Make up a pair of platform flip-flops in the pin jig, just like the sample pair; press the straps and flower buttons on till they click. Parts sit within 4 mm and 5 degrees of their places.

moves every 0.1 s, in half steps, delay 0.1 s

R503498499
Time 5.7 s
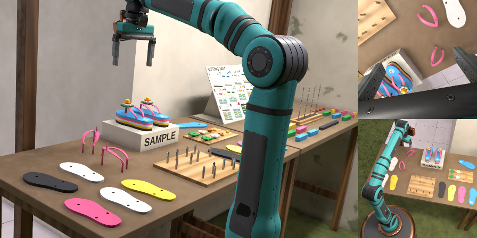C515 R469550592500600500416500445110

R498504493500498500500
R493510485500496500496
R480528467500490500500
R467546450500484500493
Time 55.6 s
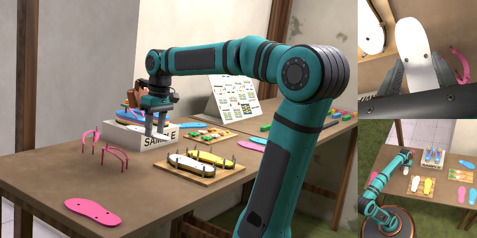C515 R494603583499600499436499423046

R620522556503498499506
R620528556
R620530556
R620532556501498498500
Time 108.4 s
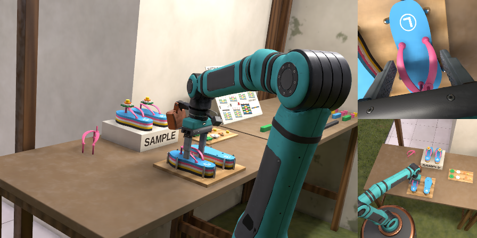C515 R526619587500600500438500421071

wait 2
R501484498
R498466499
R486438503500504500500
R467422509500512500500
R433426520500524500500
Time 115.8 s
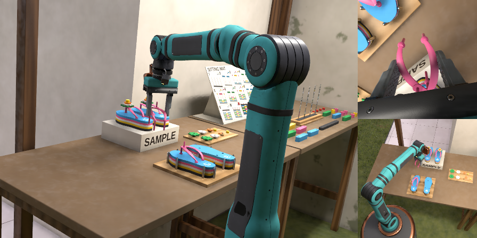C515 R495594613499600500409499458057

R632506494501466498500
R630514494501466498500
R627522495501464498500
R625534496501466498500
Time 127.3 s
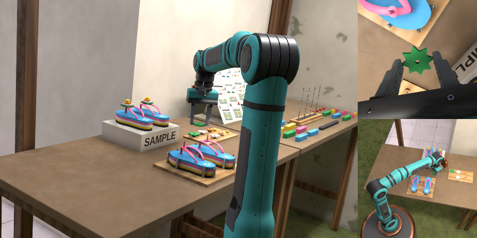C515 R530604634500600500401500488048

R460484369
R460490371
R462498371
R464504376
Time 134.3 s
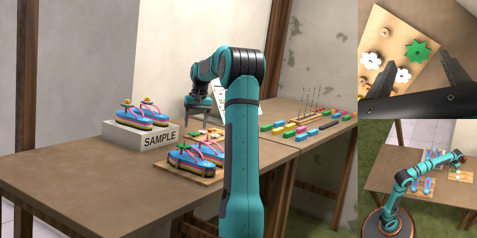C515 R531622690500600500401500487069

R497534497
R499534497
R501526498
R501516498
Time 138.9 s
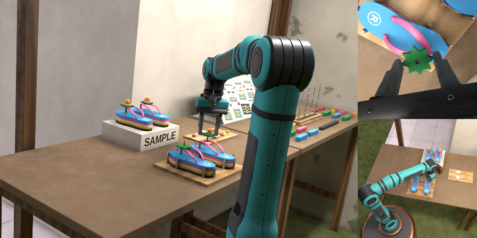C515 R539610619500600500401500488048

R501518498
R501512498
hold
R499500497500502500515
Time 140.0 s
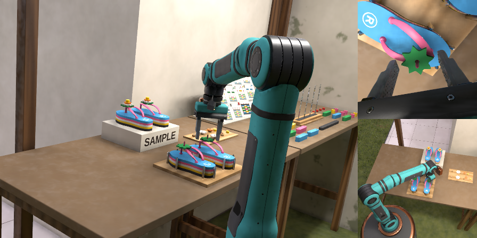C515 R539613619500600500401500488063

R500470500
R503448514502494501500
R507438532500488500500
R514452567500478500500
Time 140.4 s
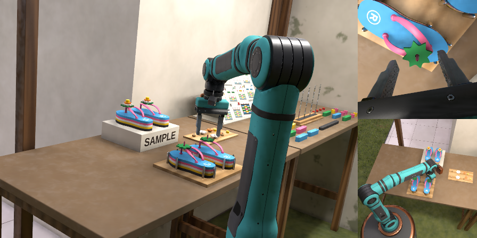C515 R539607620500600500401500487063

R520480597500470500497
R525508618500464500500
R526522622500462500500
R527528620501462498500
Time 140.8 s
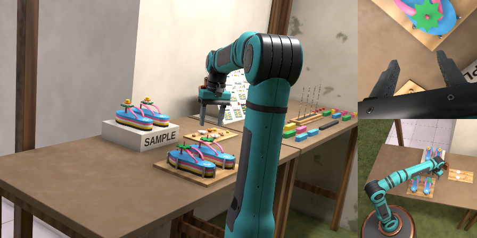C515 R542604637500600500405499469060

R525530618503462499497
R525534618503462499500
R525536618502462501500
R524538617500462500500
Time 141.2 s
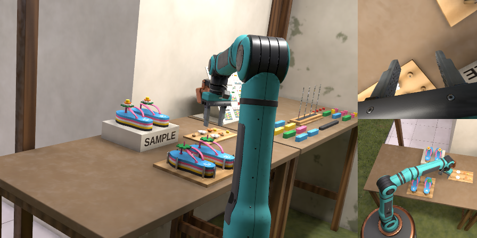C515 R547610658500600500415500448057

R522538616500462500500
R523538613503464499500
R523536606502466501500
R519528588502472501500
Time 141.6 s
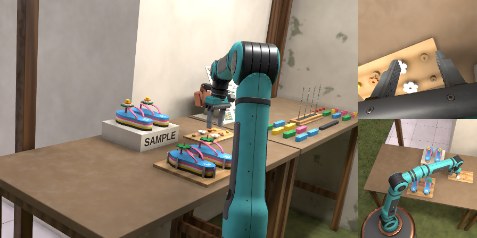C515 R551617679500600500429500430057

R513522569502478501500
R508512543503486499500
R506506525503492499500
hold
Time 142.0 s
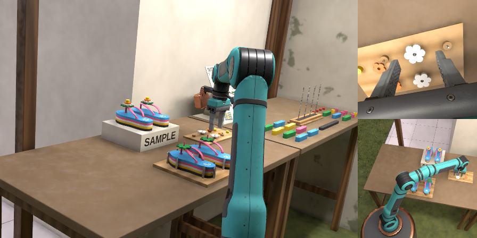C515 R553621691500600500439500421057

hold
R501496498500500500500
hold
hold
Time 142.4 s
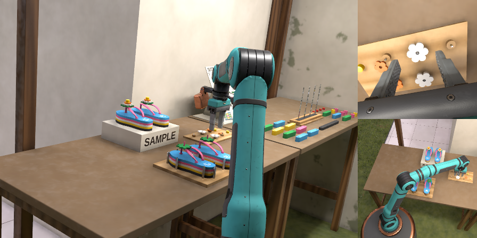C515 R554622692500600500439500420057

R499510497
R499524497500502500500
R499536497
R499538497
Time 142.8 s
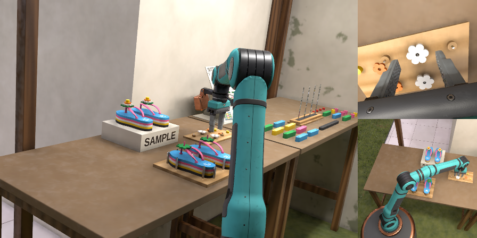C515 R554625692500600500439500421057

R499528497
R499516497
R501506498
hold
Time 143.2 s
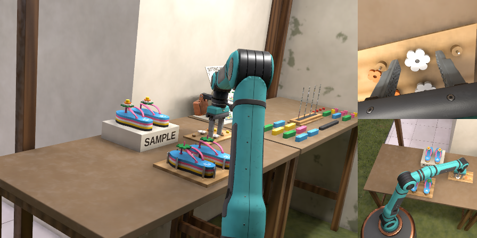C515 R554630692500600500439500421057

hold
R499496497500500500460
R499496497500500500460
R499498497500500500460
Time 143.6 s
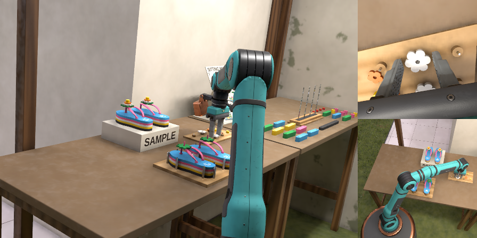C515 R554630692500600500439500421038

R499498497500500500490
R499498497500500500490
R499498497500500500490
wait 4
R501484498
R498468493
R492442476
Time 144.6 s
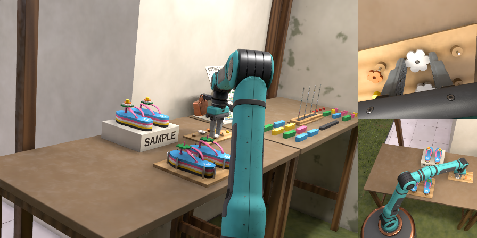C515 R554630692500600500439500421037

R482426451
R472422420
R463430397
R457444383
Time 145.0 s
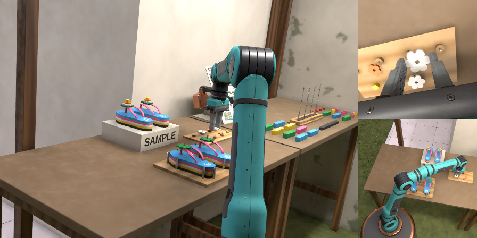C515 R551619685500600500439500421037

R455452377
R456460374
R455466373
R455470373
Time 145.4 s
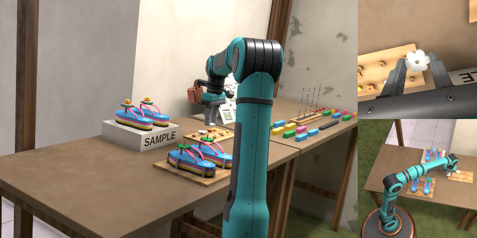C515 R543610662500600500439500421037

R455472373
R455476373
R453478370
R453482370
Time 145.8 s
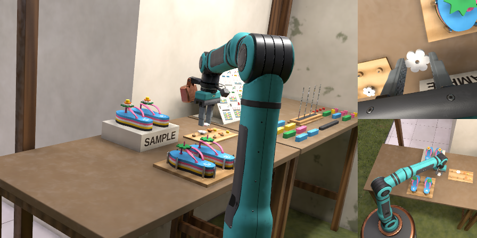C515 R536606643500600500439500421037

R453484370
R453488370
R453492370
R453498370
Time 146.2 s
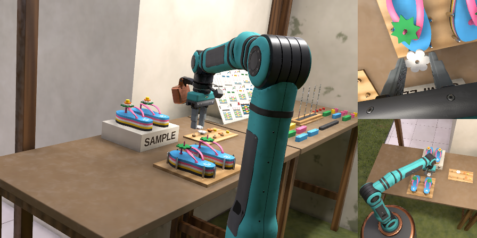C515 R527603617500600500439500421037

R456502376
R463506395
R470508417
R481508446
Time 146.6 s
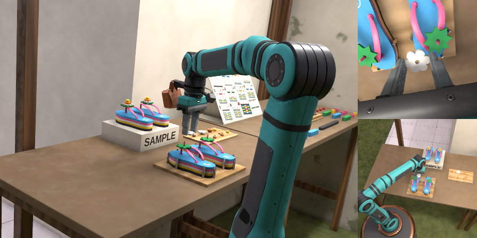C515 R520604598500600500439501421037

R488504468
R495502485
hold
hold
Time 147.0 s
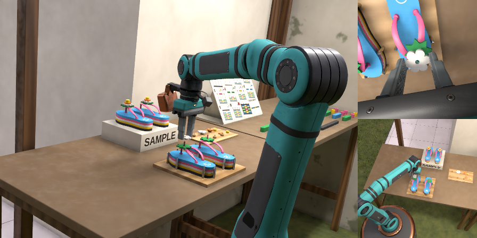C515 R517605591500600500439500421037

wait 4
R503498499
hold
hold
hold
R501504498
R501510498
R501518498
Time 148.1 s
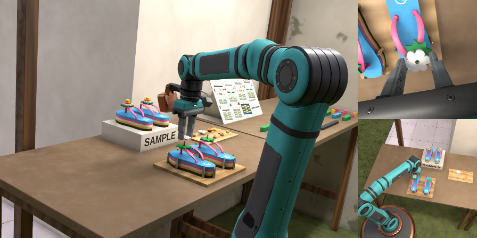C515 R517606591500600500439500421037

R501522498
R503524499
R502520501
R500514500
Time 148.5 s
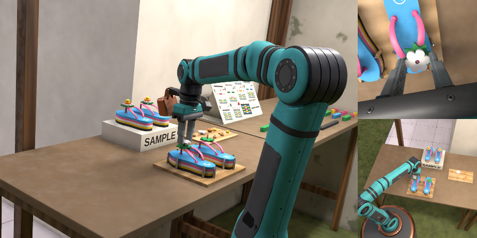C515 R517609591500600500439500421037

R501508498
hold
R501500498502500501514
hold
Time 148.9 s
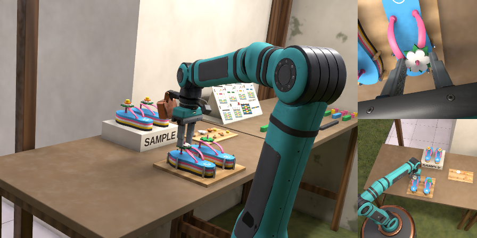C515 R517612591500600500439500421037

hold
hold
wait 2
R501486498
R502472501
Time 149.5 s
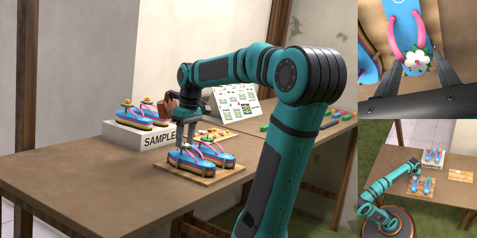C515 R517612591500600500439500421051

R507450517
R510440542
R516450578
R522472604498500499503
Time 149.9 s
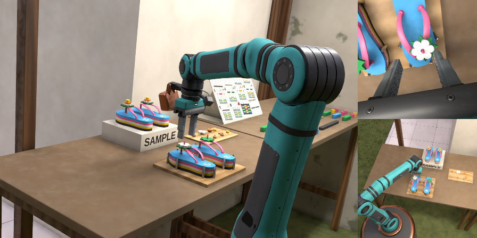C515 R518603596499600501439500421051

R526494622
R528506627
R529512625
R529516625
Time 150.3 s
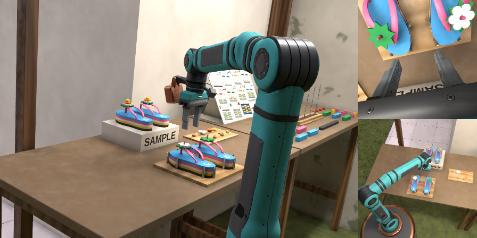C515 R523602617500600499439499421054

R527520625
R527522625503500499503
R528524623
R526524622
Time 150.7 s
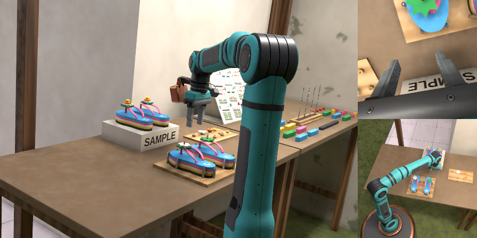C515 R527606639500600499439499421057

R526526622
R526528622
R528528623
R526528622
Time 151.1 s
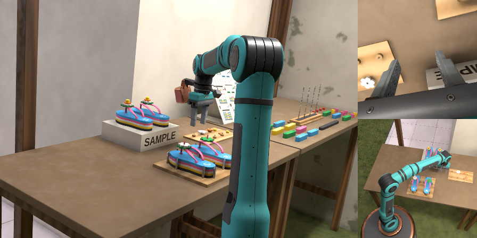C515 R532611661500600500439500421057

R526530622
R524530621500498500500
R525530620
R523528613
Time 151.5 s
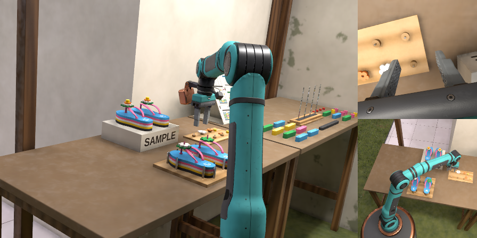C515 R537617683500600499439499421057

R521524595503500499500
R515516571
R509508546
R506504525
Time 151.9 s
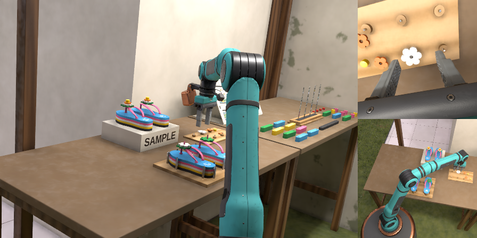C515 R540621700500600500439500421057

R504500512
hold
hold
R499498497
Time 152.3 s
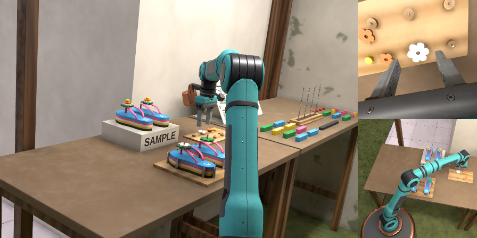C515 R541622702500600500439500421057

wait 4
R498496495
hold
hold
hold
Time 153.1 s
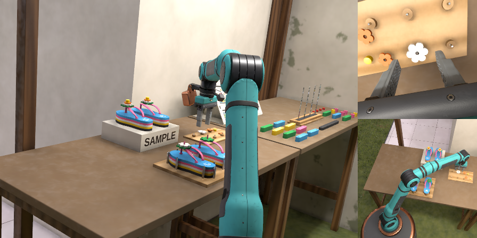C515 R540622702500600500439500421057

hold
R501510498
R501522498
R501534498
R500534500
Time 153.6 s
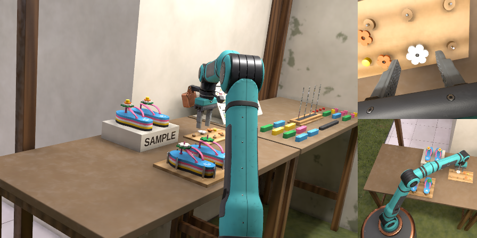C515 R541625702500600500439500421057

R501526498
R499516497
R499506497
hold
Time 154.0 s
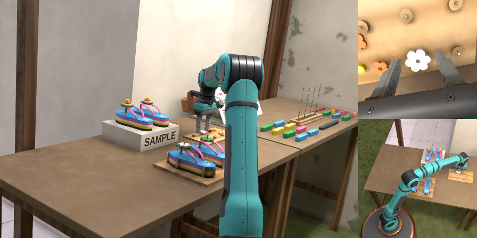C515 R541629702500600500439500421057

hold
R501496498500502500460
R501496498500502500460
R501496498500500500460
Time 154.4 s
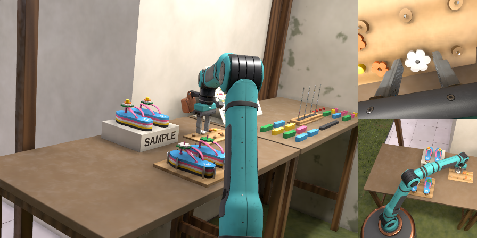C515 R541630702500600500439500421039

R499496497500500500490
R499496497500500500490
R499496497500500500490
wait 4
R499484497
R500468494
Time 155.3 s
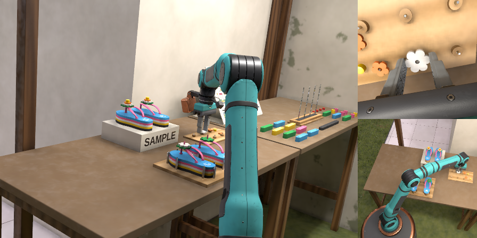C515 R541630702500600500439500421037

R499444472
R499428444
R497426409
R496434388
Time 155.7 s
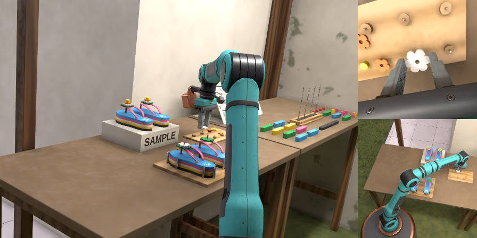C515 R541622699500600500439500421037

R497448373
R496454369
R495460366
R495464366
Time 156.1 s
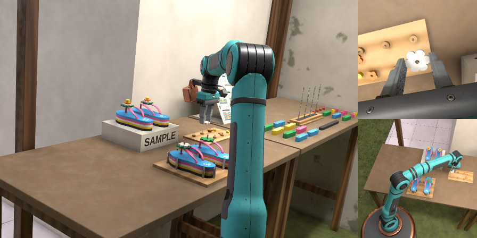C515 R540612678500600500439500421037

R496468365
R496470365
R497472363
R497476363
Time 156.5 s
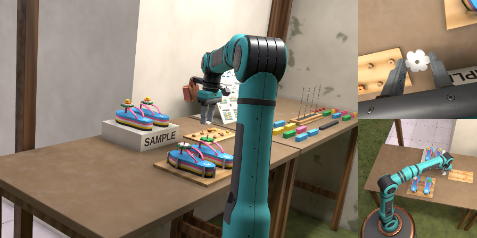C515 R539607655500600500439500421037

R496480365
R496486371
R496492388
R498500412
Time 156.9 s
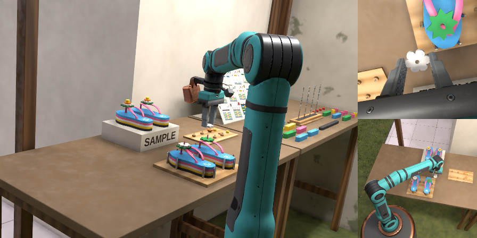C515 R539604629500600500439500421037

R499506444
R498508470
R498506487
R500500494
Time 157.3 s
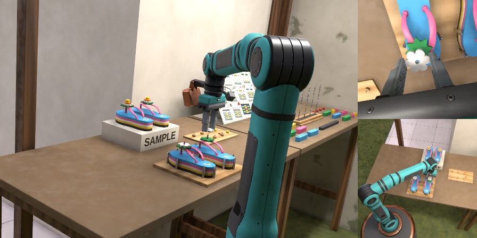C515 R539605619500600500439500421037

R501498496500502500500
hold
hold
R499504497
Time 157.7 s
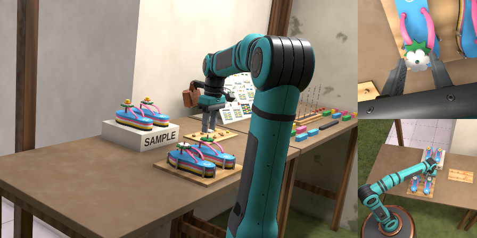C515 R539605619500600500438500421037

R499510497
R501518498
R501522498
R501524498
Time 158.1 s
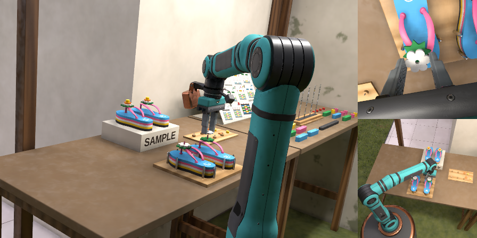C515 R539607619500600500438500421037

R499520497
R501514498
R501508498
R501504498
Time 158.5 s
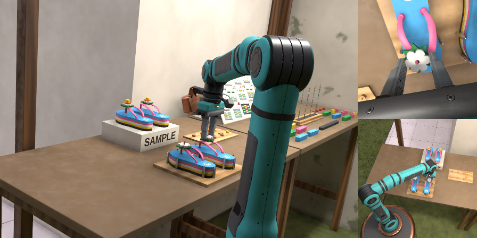C515 R538611619500600499438500421037

R501500498500502500514
hold
hold
R499498497
